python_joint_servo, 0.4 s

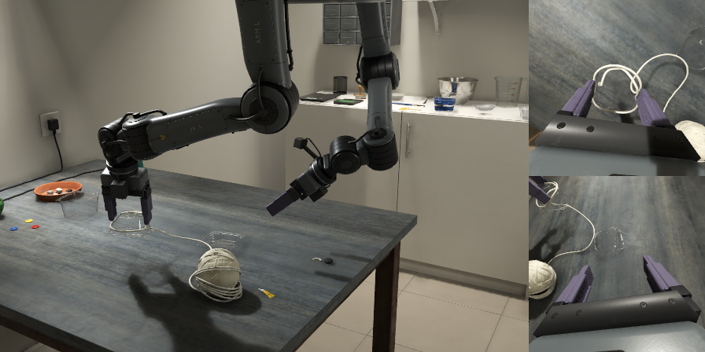R joints -4 18 -108 83 83 -31 -151, 142 -41 129, 76 12 -64, 16 -99 0, 88. L joints -7 -12 15 90 -19 -73 114, 407 202 126, 17 -22 -96, -91 -40 -7, 75. Torso joints 658. Base. Camera -529 1090 592, 51 -81 -29, -85 -53 -2
right.servo_j([-0.063, 0.319, -1.888, 1.440, 1.450, -0.546, -2.632])
right.gripper.move(0.088)
left.servo_j([-0.123, -0.208, 0.269, 1.566, -0.329, -1.271, 1.995])
left.gripper.move(0.075)
torso.move(0.658)
base.move(0.000, 0.000, 0.000)

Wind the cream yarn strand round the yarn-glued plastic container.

right.servo_j([-0.063, 0.319, -1.887, 1.437, 1.448, -0.546, -2.628])
left.servo_j([-0.126, -0.210, 0.290, 1.551, -0.348, -1.229, 2.033])
left.gripper.move(0.073)
